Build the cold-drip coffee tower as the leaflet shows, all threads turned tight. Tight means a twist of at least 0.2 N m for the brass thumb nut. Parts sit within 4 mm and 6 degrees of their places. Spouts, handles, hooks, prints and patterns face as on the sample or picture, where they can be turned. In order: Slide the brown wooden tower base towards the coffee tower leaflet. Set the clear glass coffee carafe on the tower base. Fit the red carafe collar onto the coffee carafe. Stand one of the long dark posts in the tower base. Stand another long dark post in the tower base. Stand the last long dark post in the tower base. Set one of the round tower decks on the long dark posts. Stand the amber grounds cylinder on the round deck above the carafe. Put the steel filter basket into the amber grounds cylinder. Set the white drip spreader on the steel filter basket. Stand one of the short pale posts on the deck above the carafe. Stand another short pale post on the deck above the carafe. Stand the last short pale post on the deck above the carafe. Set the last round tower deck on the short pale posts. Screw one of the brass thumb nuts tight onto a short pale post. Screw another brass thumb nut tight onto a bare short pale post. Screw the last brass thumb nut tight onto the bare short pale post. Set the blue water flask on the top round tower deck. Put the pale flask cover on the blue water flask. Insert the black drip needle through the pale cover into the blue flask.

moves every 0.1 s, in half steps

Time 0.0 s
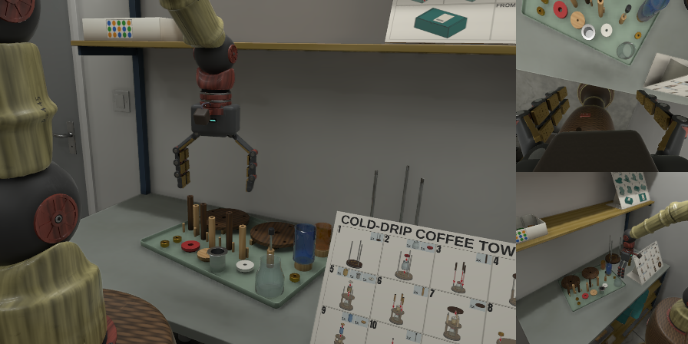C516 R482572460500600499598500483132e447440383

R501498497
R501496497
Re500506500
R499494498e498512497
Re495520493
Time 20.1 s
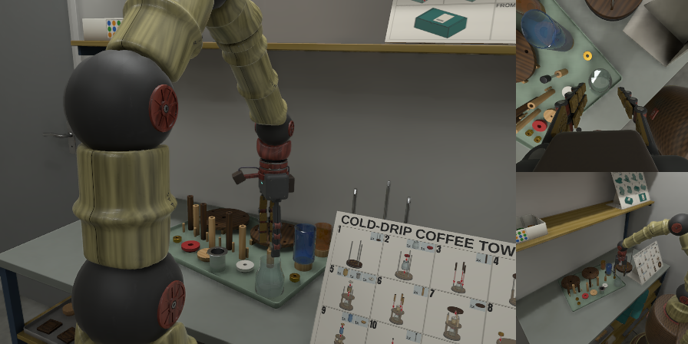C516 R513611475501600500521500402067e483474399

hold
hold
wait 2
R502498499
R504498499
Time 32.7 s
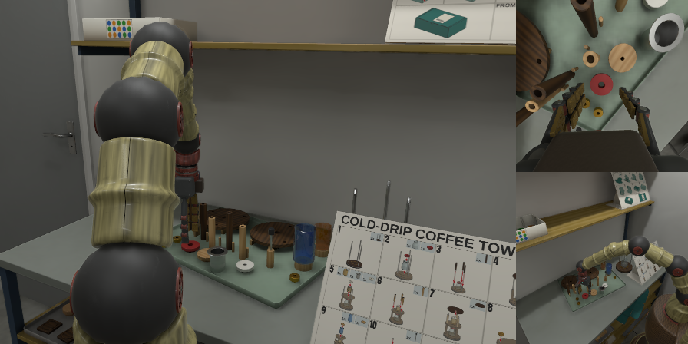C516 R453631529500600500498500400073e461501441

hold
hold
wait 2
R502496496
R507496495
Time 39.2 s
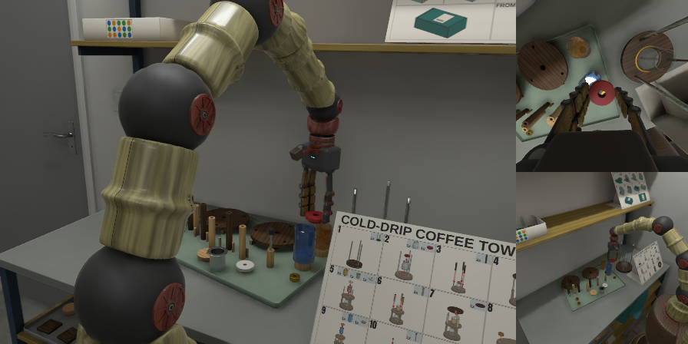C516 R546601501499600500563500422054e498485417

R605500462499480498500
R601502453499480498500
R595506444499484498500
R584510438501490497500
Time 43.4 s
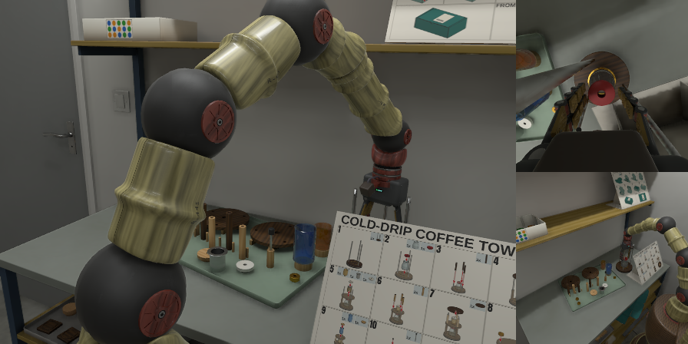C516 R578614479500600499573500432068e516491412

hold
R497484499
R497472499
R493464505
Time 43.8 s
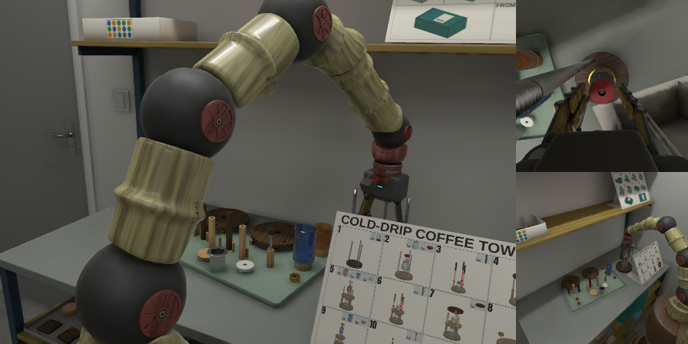C516 R578611479500600499573500432068e515490411

R485464510
R467464533
R447466553
R427472567503506498500
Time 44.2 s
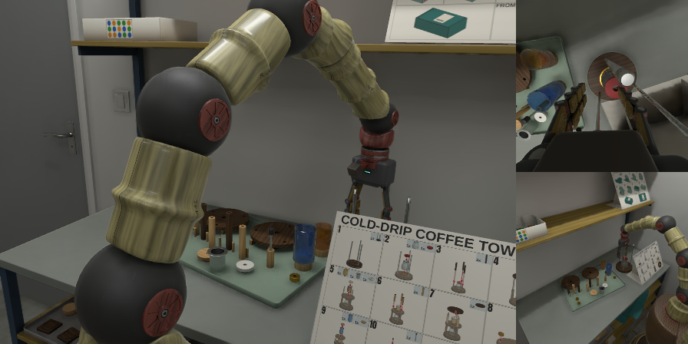C516 R570604487500600499573499431068e511488413

R418474571507514495500
R410474567510522490500
R405476560513530487500
R399480547513534484500
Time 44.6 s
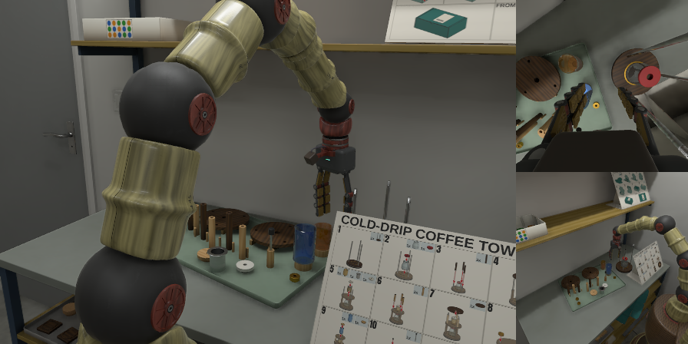C516 R552600501509599506559499420068e500484414

R394482536513534484500
R391482529511534485500
R390484527510534483500
R391486529509534482500
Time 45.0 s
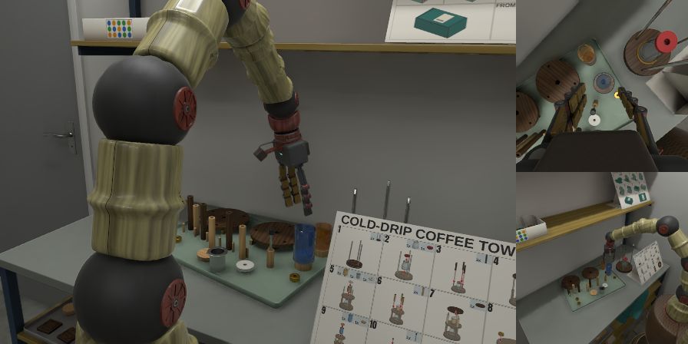C516 R529597508524597509538499408068e486480412

R393486535508534483500
R396484540506534484500
R400486545505534482500
R402486548504534481500
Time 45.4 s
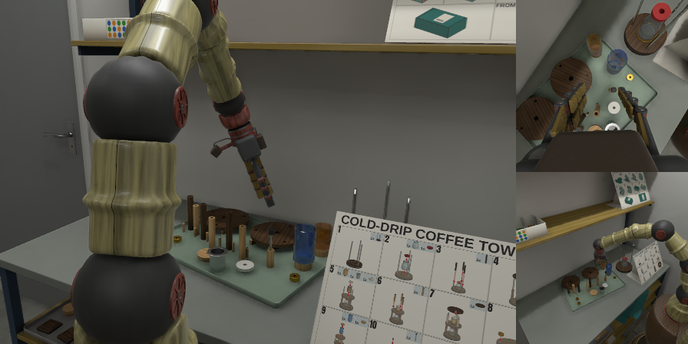C516 R507595517539592505515499401068e474481417

R404486551502534482500
R409486551501530484500
R416492548501522487500
R432494539503512493500
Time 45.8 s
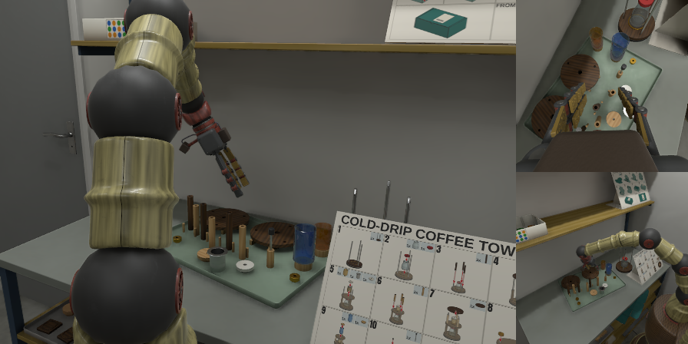C516 R488593528550587498496500400068e463490430

R449498528
R468500517501502502500
R482504510
hold
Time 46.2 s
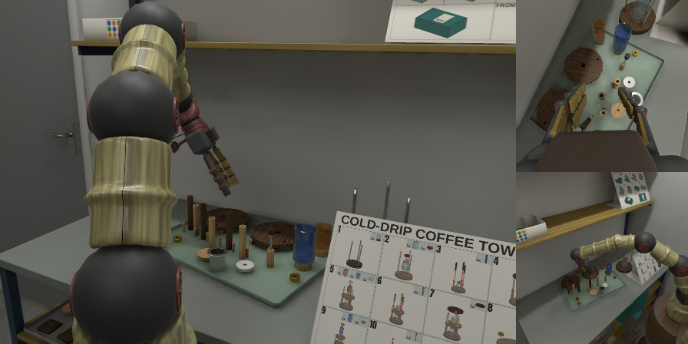C516 R482594532550587497494500400068e459494435

R500500500
hold
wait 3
R505498497
hold
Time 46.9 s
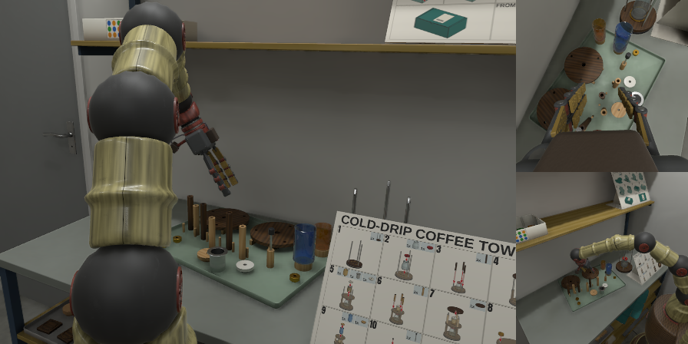C516 R482594532550587497494500400068e459494435

R505496497
hold
hold
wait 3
R503504498500500500468
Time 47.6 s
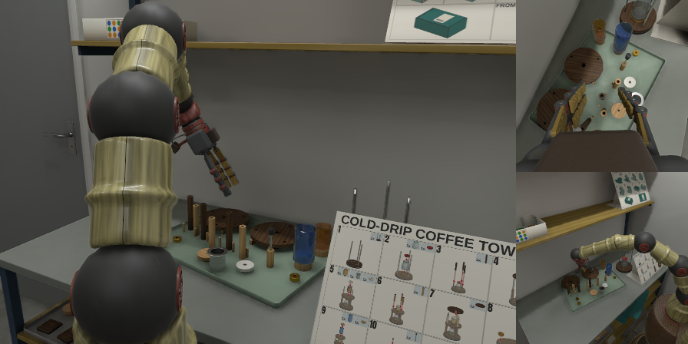C516 R482594532550587497494500400068e459494435

R503512498
R503518498
R503518498
R503518498
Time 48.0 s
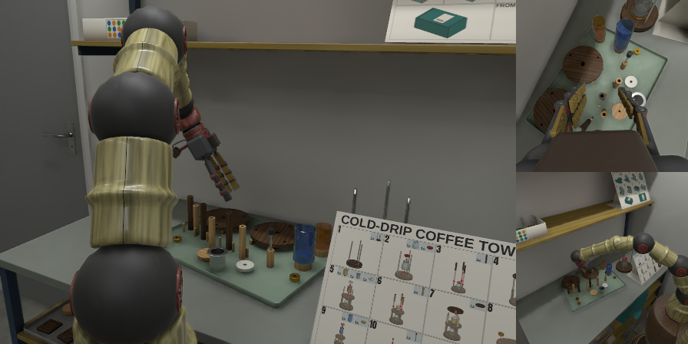C516 R483599532550587497494500400068e459495436

R503518498
R502518496
R502518496
R503518498
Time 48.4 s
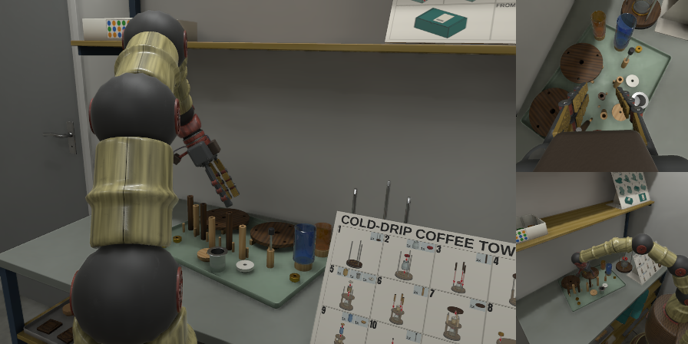C516 R483603532550587497494500400055e459497437

R502518499
R502518499
R501522497
R502530496
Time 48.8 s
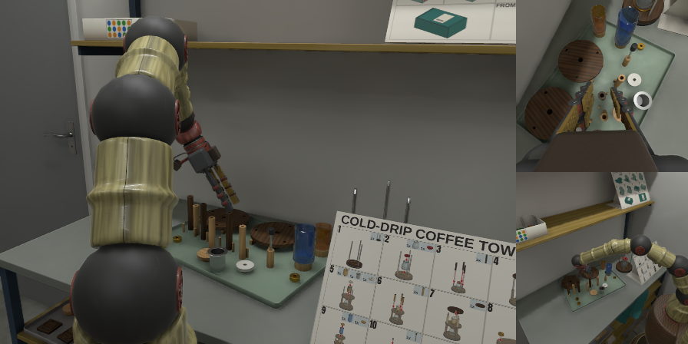C516 R483608532550587497494500400036e459499439

R502540496
R502544499
R502542499
R501532497
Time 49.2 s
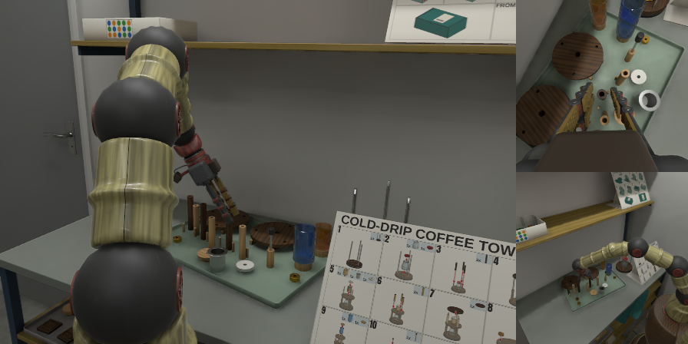C516 R483618532550587497494500400036e459503442

R502522496
R501508497
hold
hold
hold
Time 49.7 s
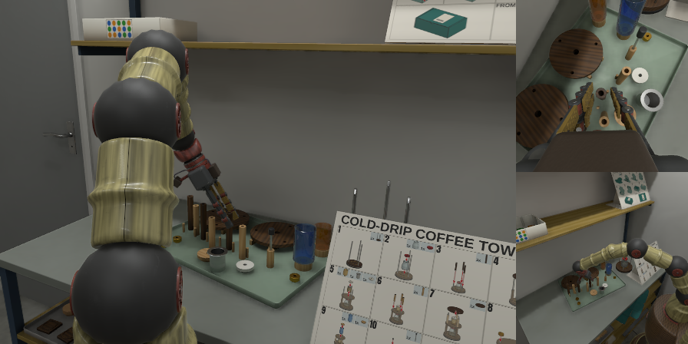C516 R483620532550587497494500400036e458505443

R503496498500500500474
hold
hold
R501496497
hold
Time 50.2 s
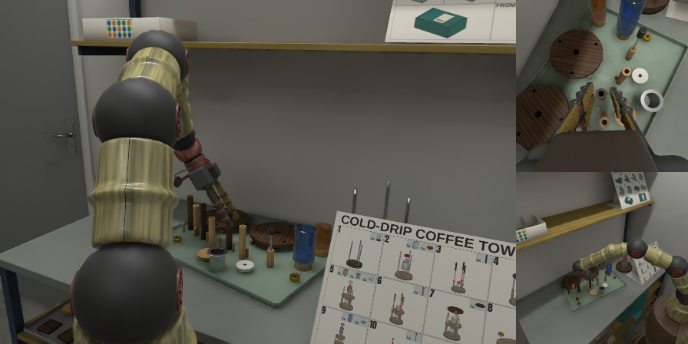C516 R483620532550587497494500400033e459505443

hold
hold
hold
hold
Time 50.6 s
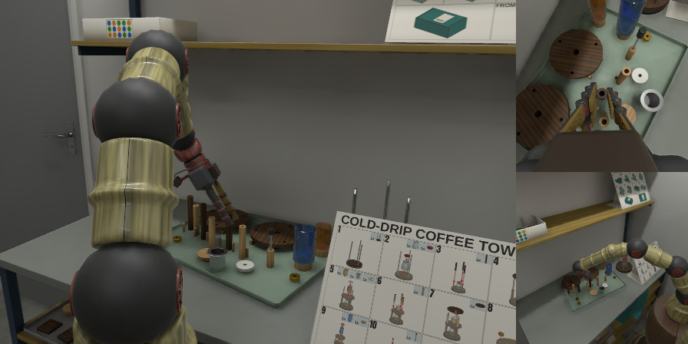C516 R483620532550587497494500400019e459505443

hold
R501482497
R501464497
R501444497
R504434495
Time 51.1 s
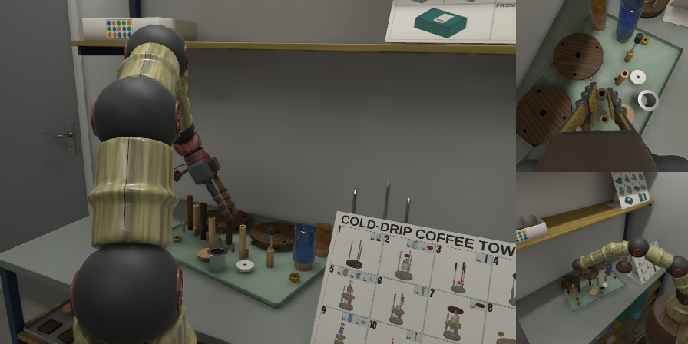C516 R483614532550587497494500400019e459502441

R510418490
R520406484
R538402471500500500500
R555406457
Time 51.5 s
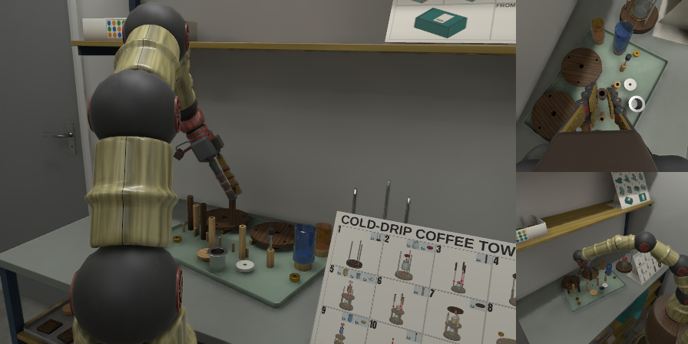C516 R487596529550587498495500400019e461493433

R571418444497498499500
R578432437496496498500
R583446431496496498500
R584452428496496498500
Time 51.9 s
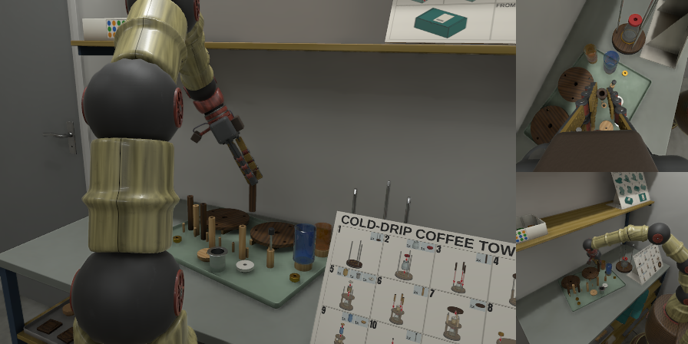C516 R502582517550587498497499400019e467482420

R585452430496496498500
R587448433499496498500
R588444437497496499500
R587440440497496499500
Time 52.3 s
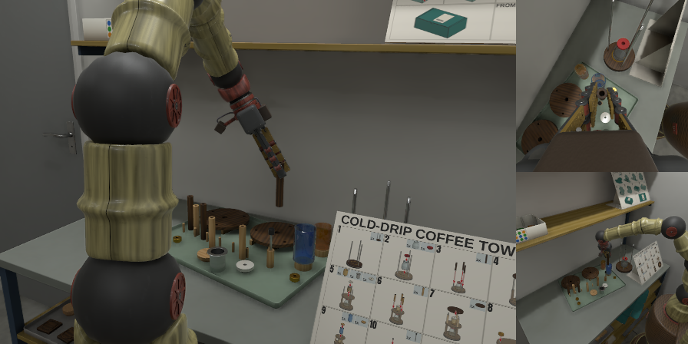C516 R520572503550586499501498400019e473474406

R589440442497496499500
R589440442497496499500
R589440442497496499500
R587440443497496499500
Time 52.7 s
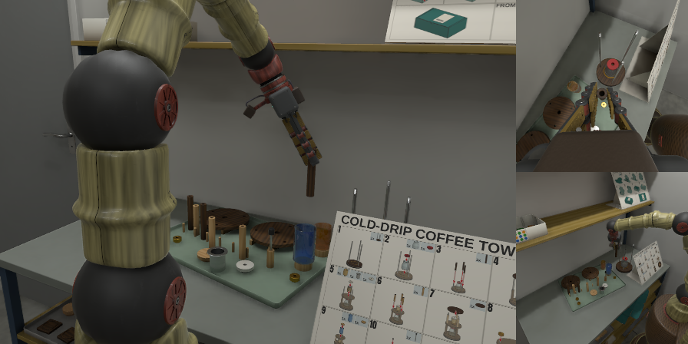C516 R538560492550587499504496400019e477469394

R584444445497496499500
R578448451
R565458458
R552466467
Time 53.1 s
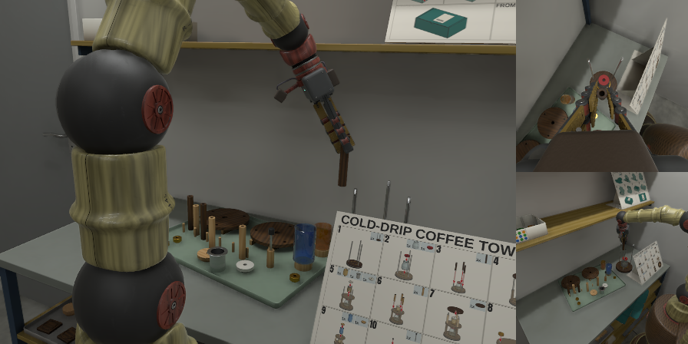C516 R555550482550587499506495400019e479467388

R535480476
R520492486
R509498492
hold
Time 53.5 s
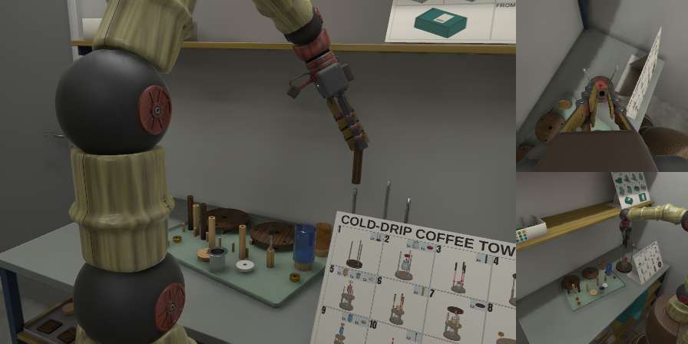C516 R560548479550587499506495400019e480467386

hold
hold
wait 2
R494498499
hold
